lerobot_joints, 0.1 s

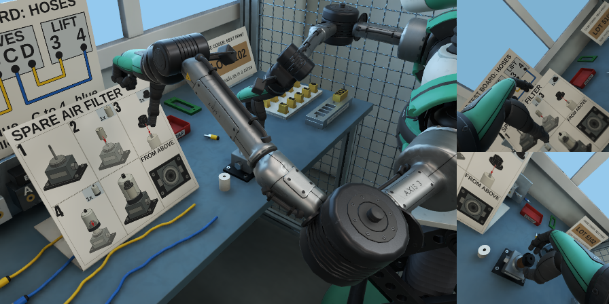R joints 101 14 -88 105 56 -101 104, 471 54 121, 2 2 -100, 96 -28 2, 38, tips 16 20 124, 24 73 125, 6 73 125, -9 40 66, -21 38 60. L joints 93 71 -61 99 90 -53 -7, 599 292 290, 42 -9 -90, -76 52 -40, 96, tips 15 12 123, 24 -105 124, 6 -106 125, -10 -40 67, -22 -39 60. Torso joints 230. Base. Camera 159 839 627, 35 -75 -56, -91 -42 -1
{"right_j1.pos": 101.1, "right_j2.pos": 14.1, "right_j3.pos": -88.3, "right_j4.pos": 105.3, "right_j5.pos": 56.4, "right_j6.pos": -101.0, "right_j7.pos": 103.8, "right_grip.pos": 39, "right_thumb_x.pos": 15.5, "right_thumb_y.pos": 20.3, "right_thumb_z.pos": 124.4, "right_index_x.pos": 23.8, "right_index_y.pos": 73.2, "right_index_z.pos": 125.3, "right_middle_x.pos": 6.2, "right_middle_y.pos": 72.7, "right_middle_z.pos": 125.2, "right_ring_x.pos": -9.4, "right_ring_y.pos": 39.9, "right_ring_z.pos": 65.8, "right_little_x.pos": -21.4, "right_little_y.pos": 38.4, "right_little_z.pos": 59.6, "left_j1.pos": 93.1, "left_j2.pos": 71.5, "left_j3.pos": -60.9, "left_j4.pos": 99.4, "left_j5.pos": 90.3, "left_j6.pos": -53.1, "left_j7.pos": -7.4, "left_grip.pos": 100, "left_thumb_x.pos": 15.1, "left_thumb_y.pos": 12.3, "left_thumb_z.pos": 123.0, "left_index_x.pos": 23.7, "left_index_y.pos": -105.4, "left_index_z.pos": 124.3, "left_middle_x.pos": 6.0, "left_middle_y.pos": -106.1, "left_middle_z.pos": 125.3, "left_ring_x.pos": -10.2, "left_ring_y.pos": -40.3, "left_ring_z.pos": 66.5, "left_little_x.pos": -21.6, "left_little_y.pos": -39.0, "left_little_z.pos": 59.6, "t1.pos": 229.9, "forward.pos": 0.0, "left.pos": 0.0, "turn_left.pos": 0.0}

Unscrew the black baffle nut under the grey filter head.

{"right_j1.pos": 101.2, "right_j2.pos": 16.0, "right_j3.pos": -88.4, "right_j4.pos": 107.0, "right_j5.pos": 55.9, "right_j6.pos": -97.7, "right_j7.pos": 98.4, "right_grip.pos": 19, "right_thumb_x.pos": 14.9, "right_thumb_y.pos": 31.0, "right_thumb_z.pos": 124.4, "right_index_x.pos": 23.8, "right_index_y.pos": 61.1, "right_index_z.pos": 125.3, "right_middle_x.pos": 6.2, "right_middle_y.pos": 61.1, "right_middle_z.pos": 125.2, "right_ring_x.pos": -9.3, "right_ring_y.pos": 39.9, "right_ring_z.pos": 66.0, "right_little_x.pos": -21.2, "right_little_y.pos": 38.2, "right_little_z.pos": 59.6, "left_j1.pos": 93.2, "left_j2.pos": 71.5, "left_j3.pos": -60.9, "left_j4.pos": 99.4, "left_j5.pos": 90.3, "left_j6.pos": -53.1, "left_j7.pos": -7.4, "left_grip.pos": 100, "left_thumb_x.pos": 15.0, "left_thumb_y.pos": 12.0, "left_thumb_z.pos": 123.1, "left_index_x.pos": 23.8, "left_index_y.pos": -105.4, "left_index_z.pos": 124.3, "left_middle_x.pos": 5.5, "left_middle_y.pos": -106.2, "left_middle_z.pos": 125.3, "left_ring_x.pos": -10.2, "left_ring_y.pos": -40.3, "left_ring_z.pos": 66.3, "left_little_x.pos": -21.0, "left_little_y.pos": -39.2, "left_little_z.pos": 59.5, "t1.pos": 229.8, "forward.pos": 0.0, "left.pos": 0.0, "turn_left.pos": 0.0}
